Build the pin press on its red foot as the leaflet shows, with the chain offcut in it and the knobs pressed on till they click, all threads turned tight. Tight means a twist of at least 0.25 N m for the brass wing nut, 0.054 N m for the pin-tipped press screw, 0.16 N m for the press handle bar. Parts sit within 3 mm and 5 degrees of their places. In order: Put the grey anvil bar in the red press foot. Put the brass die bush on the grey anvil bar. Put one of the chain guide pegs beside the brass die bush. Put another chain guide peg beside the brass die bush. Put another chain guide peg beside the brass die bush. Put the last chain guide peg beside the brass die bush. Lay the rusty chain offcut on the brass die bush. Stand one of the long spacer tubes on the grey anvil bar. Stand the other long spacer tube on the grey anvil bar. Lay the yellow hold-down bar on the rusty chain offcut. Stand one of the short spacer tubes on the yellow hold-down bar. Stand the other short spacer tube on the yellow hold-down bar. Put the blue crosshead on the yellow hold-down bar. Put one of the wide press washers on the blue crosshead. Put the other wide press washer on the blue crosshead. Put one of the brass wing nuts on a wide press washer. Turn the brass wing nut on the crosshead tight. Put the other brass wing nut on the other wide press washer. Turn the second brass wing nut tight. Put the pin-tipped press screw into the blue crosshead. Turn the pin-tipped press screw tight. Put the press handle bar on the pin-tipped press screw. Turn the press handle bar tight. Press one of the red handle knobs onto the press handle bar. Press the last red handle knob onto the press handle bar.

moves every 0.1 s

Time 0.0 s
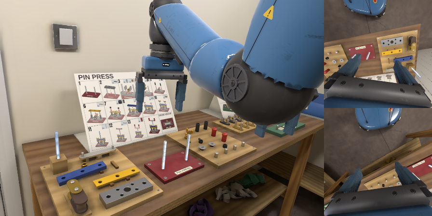C517 R585559392500600500404500471094e633513330 L500543380500600500404500471094e530510311

hold
B502500502
B506499508
B512498516
B518497523
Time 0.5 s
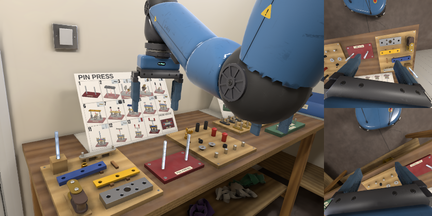C517 R580559395500600500406500467094e631513333 L497543380500600501405500467094e529510311

B523496529
B527495535
B530495540
B532495542
B533495543
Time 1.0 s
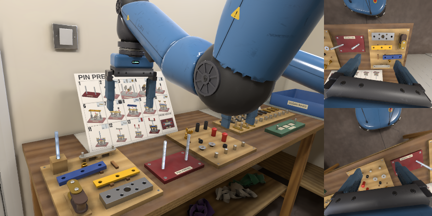C517 R561559408500600500411500454094e621513353 L480543381500600500411500454094e522510317

B533495543
B532495541
B530495538
B526496534
B522497529
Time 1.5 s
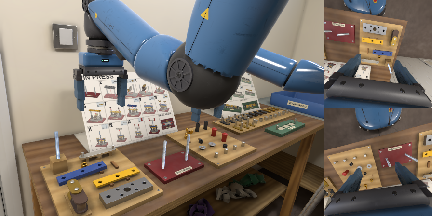C517 R539560417500600500419500441094e606513372 L463543378500600500419500441094e514510321

B516497522
B510498514
B505499506
hold
hold
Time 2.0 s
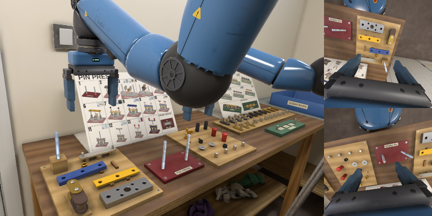C517 R533559418500600500421500438094e601513377 L459543377500600500421500438094e512510322

hold
L500500500
hold
hold
hold
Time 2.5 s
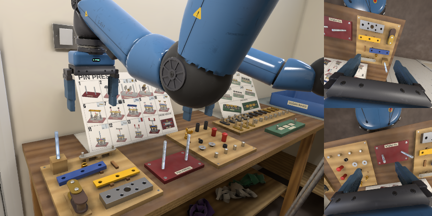C517 R533560418500600500421500438094e601513377 L459543377500600500421500438094e512510322

hold
hold
R500503500e500504500 L500503500e500504500
R500511500e500511500 L500511500e500511500
R500519500e500518500 L500519500e500518500
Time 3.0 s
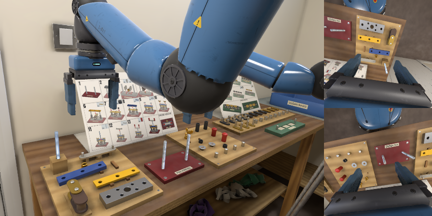C517 R533563418500600500421500438094e601515377 L459547377500600500421500438094e512512322

R500524500e501521500 L500524500e501521499
R500525500e501521500 L500525500e501521499
R500522500e500520500 L500522500e500520499
R500517500e500520500 L500517500e500519500
R500510500e499517500 L500509500e499517501
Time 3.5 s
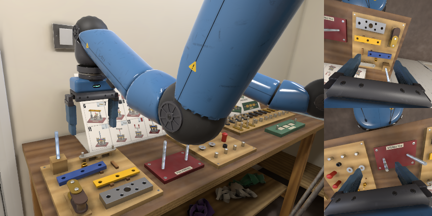C517 R533575418500600500421500438094e601527377 L459559377500600500421500438094e512524322

hold
R500499500
hold
hold
hold
R501492500 L504505498500506500466
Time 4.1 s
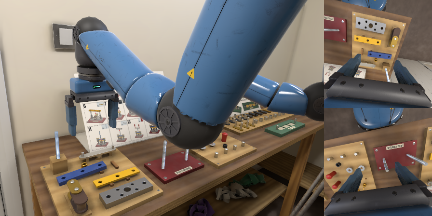C517 R533575418500600500421500438094e601529377 L459559377500600500421500438094e512526323

R505485500 L507510496500514500500
R518486503 L511515494500522500500
R531494506500500500460 L516520492500529500500
R535512506500500500460 L518523491500534500500
R531530505500500500460 L519524490500536500500
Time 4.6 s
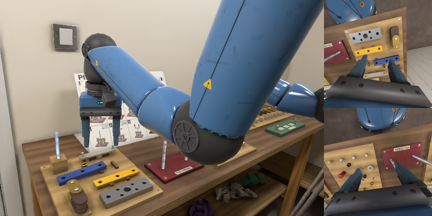C517 R543571420500600500421500438094e608530374 L465567374500600500404500474061e518528317

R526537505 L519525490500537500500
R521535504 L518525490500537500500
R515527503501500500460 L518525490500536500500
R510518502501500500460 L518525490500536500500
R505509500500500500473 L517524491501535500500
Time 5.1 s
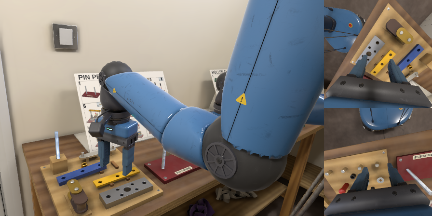C517 R555589423500600500421500438054e615531370 L476582368500600500413500549060e527531307

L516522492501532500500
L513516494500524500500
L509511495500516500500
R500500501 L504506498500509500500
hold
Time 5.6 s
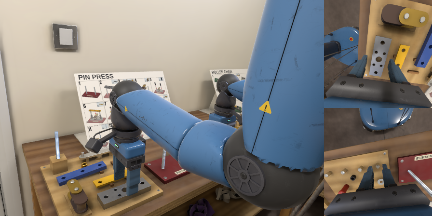C517 R556590423500600500421500438027e615531370 L482591365500600500440500580060e532531302

hold
hold
L494500498500499500494
L487502496
L482505494500499500500
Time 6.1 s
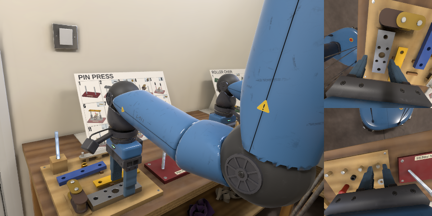C517 R556590423500600500421500438027e615531370 L479591365500600500440500580060e531531303

L480507493500498500500
L486510495
L494512498
L499509500
L501504500500500500460
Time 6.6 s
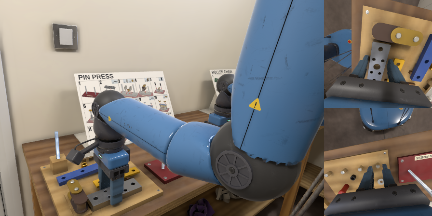C517 R555590423500600500421500438027e615531370 L473596362500600500438500579054e528531305

L501502500500500500460
L500502500500500500460
L500502500500500500490
L500502500500500500490
L500502500500500500490
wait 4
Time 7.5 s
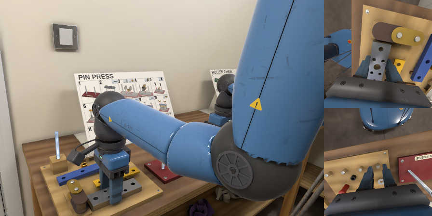C517 R556590423500600500421500438027e615531370 L473597362501600500438500579044e528531305

L502492502
L505481505
L514470515
L524462524
L529459530
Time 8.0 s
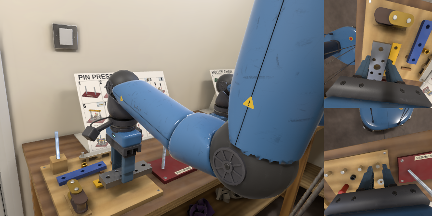C517 R555590423500600500421500438027e615531370 L481583370500600500438500579044e529531306

L531460532
L533464535
L535470537
L538482540
L541492541
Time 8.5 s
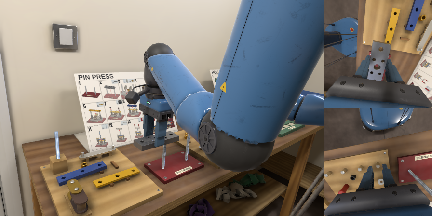C517 R555590423500600500421500438027e615531370 L498570389500600499438500579044e527530317

L540496540501500500500
L536498537
L527503528
L516506517
L507503508
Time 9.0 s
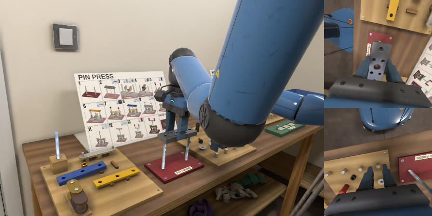C517 R556590423500600500421500438027e615531370 L514572406500600500438500579044e529527328

L502499502
R500499499
hold
hold
L500501499
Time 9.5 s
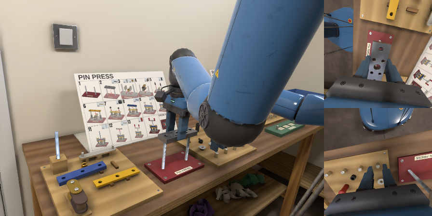C517 R556590423500600500421500438027e615531370 L515572406500600500438500579044e529527328

L500503499500500499500
L500502499
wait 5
L501497499
hold
L501497499
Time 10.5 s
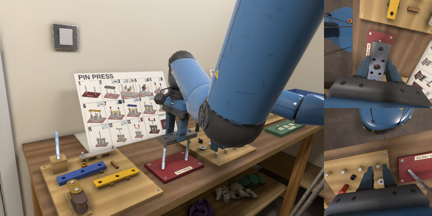C517 R555590423500600500421500438027e615531370 L515574406500600500438500579044e529527328

hold
hold
L501505499
L501515499
L501524499
L501528499
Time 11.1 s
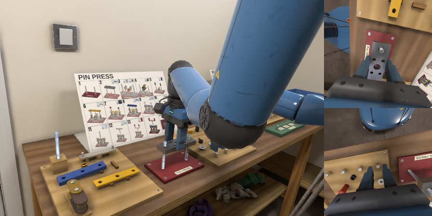C517 R555590423500600500421500438027e615531370 L515581406500600500438500579044e529527327

L501530499
L501530499
L501525499
L501517499
L501508499
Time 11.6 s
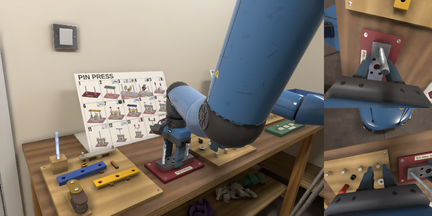C517 R555590423500600500421500438027e615531370 L515597406500600500438500579044e529527328

hold
hold
L501500499501500500510
L501500499500500500508
hold
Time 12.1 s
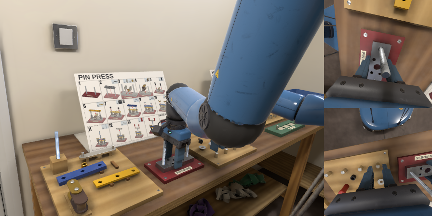C517 R555590423500600500421500438027e615531370 L515597406500600500438500579045e529527328

hold
hold
hold
L500498499
L500490499
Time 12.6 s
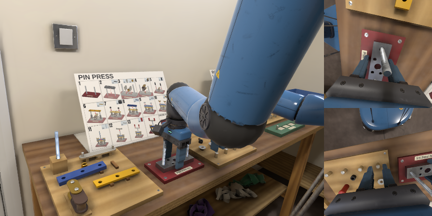C517 R556590423500600500421500438027e615531370 L515596406500600500438500579052e529527328

L500481500
L500475500
L500472500
L500474500500499500500
L498477500500498500500
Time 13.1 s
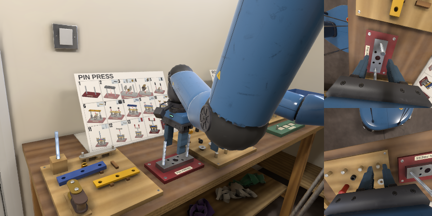C517 R556590423500600500421500438027e615531370 L515582406500600500438500578052e529527327

L490474498500494500500
L479470496500487500480
L465477494500477500500
L453489492499469500500
L447500490499465500500
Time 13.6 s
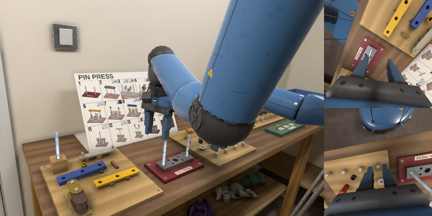C517 R556590423500600500421500438027e615531370 L497572402501600500412500547045e524526328

L446508490500464500500
L446512490500464500500
L446514490500465501500
L446515490500465501500
L447515490500465501500
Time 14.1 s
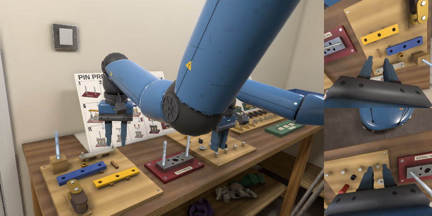C517 R556590423500600500421500438027e615531370 L470578397501600500401501486032e513524330

L450514491500467501500
L455512491500470501500
L465509493500476501500
L476506496500484501500
L488503498500492500500
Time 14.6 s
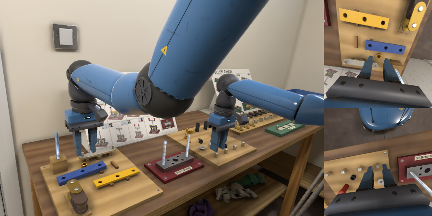C517 R555590423500600500421500438027e615531370 L448584392500600500420500440032e502519334

hold
hold
hold
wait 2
L500500501
L500501501
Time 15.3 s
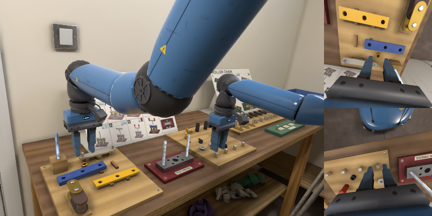C517 R556590423500600500421500438027e615531370 L447585392500600500421500438032e501518334

hold
hold
hold
L500508500
L499518500
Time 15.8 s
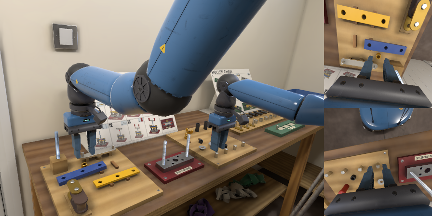C517 R556590423500600500421500438027e615531370 L447588392500600500421500438032e501518334

L499521500
L499519500500500501500
L500513500
L500506500500500500468
hold
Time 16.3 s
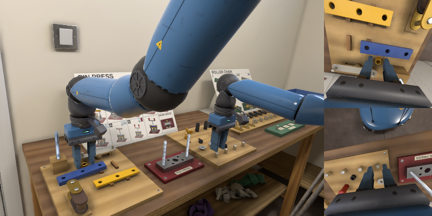C517 R556590423500600500421500438027e615531370 L446595392500600500421500438032e500517336

L500500500
hold
L501501500
hold
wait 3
L501490499
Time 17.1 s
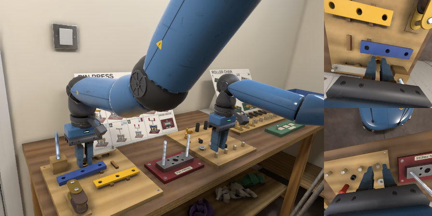C517 R556590423500600500421500438027e615531370 L447595392500600500421500438017e500517336

L504479500
L516470503
L531467506
L544473509
L553480511
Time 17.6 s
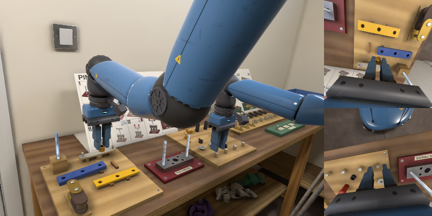C517 R556590423500600500421500438027e615531370 L462579396499600500421500438017e509522332

L557483512
L557483512
L556483511
L556483511
L557483512
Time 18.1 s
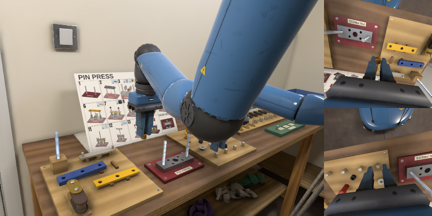C517 R556590423500600500421500438027e615531370 L493570403499600500421500438017e521525329

L556487512
L550505510
L541526509
L529541506
L518545504
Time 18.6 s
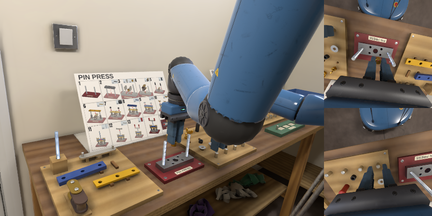C517 R556590423500600500421500438027e615531370 L514578407500600499421499438017e528526329

L510538502
L506527501
L503514500
L501504500
hold
hold
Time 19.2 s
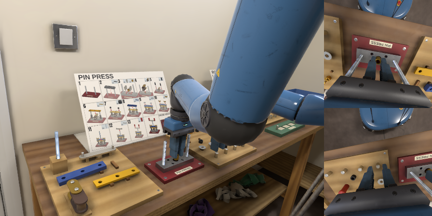C517 R556590423500600500421500438027e615531370 L517591408500600500421500438017e529526329

L499504500
L499508501
L499508501
L500507500
L500504500
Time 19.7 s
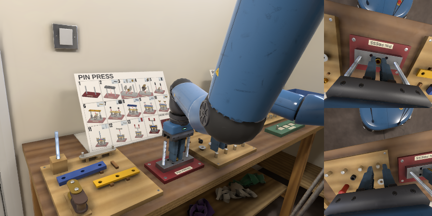C517 R556590423500600500421500438027e615531370 L517594408500600500421500438017e529526330

L500501500
L500500500
hold
R500501500 L500500500500500500510
R500507500
R500512500
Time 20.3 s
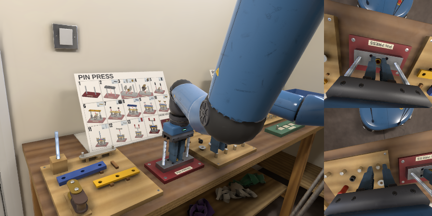C517 R556592423500600500421500438027e615531370 L517595408500600500421500438017e529526330

R500515500
R500514500501500500473
R500509500
R500503500500500500500
hold
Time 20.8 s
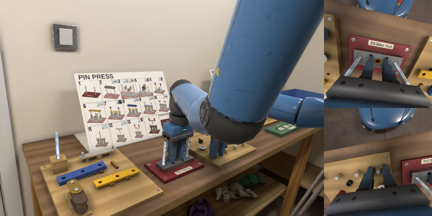C517 R555597423500600500421500438027e615531370 L517595408500600500421500438027e529526330

hold
hold
hold
hold
hold
hold
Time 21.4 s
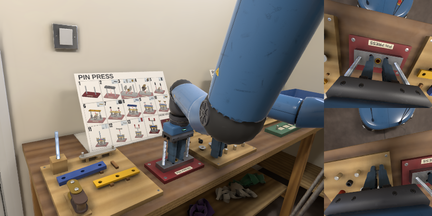C517 R555597423500600500421500438011e615531370 L517595408500600500421500438027e529526330

hold
L500490500
L500479500
L500471500
L500467499
